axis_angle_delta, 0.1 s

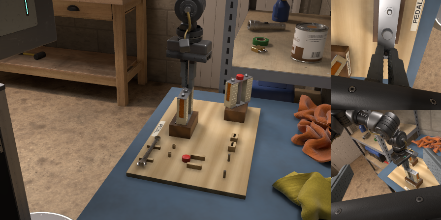R 398 -36 497, 36 90 -23, 91 -40 -15, 110. L 537 244 143, 1 0 -100, -100 -10 -1, 9. Base. Camera 963 -623 558, -44 77 -46, 87 50 1

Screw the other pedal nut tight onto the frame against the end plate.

right position: 0.0 0.0 0.0
left position: 0.0 0.0 0.0; gripper: 1.9
